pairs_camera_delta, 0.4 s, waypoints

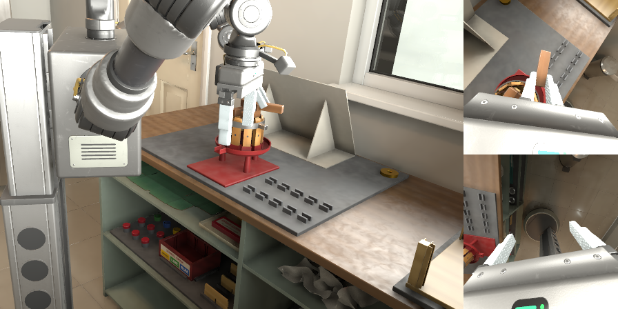R 10 -49 840, -8 92 38, -37 33 -87, 110. L 94 -152 1326, 48 87 13, -35 33 -88, 19. Base. Camera 598, 8 -92 -38

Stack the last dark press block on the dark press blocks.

R: position x=+0 y=+0 z=+0 rotation rx=-0.1 ry=+0.0 rz=-0.1 | L: position x=-68 y=-71 z=+31 rotation rx=-1.3 ry=+19.5 rz=+8.1 grip=-19 | base forward=+0 left=+0 turn_left=+0.0
